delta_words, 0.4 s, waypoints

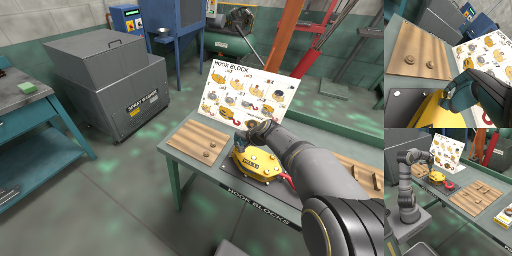R 190 526 425, 0 100 -2, -25 2 97, 6, tips 11 27 104, 13 53 106, 5 37 57. Base. Camera 588, 0 70 72, 100 0 0

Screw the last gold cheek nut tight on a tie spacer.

R left 1 cw 53 close 6t504515495i502482494m500500497 B500500500
